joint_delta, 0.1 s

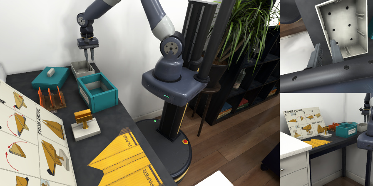R joints 64 44 84 0 52 -137, 268 -429 103, 0 0 -100, 95 -30 0, 22. Torso joints 538. Base. Camera 768 398 541, -63 -51 -59, -67 74 8

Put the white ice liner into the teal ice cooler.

R499506501500493501500
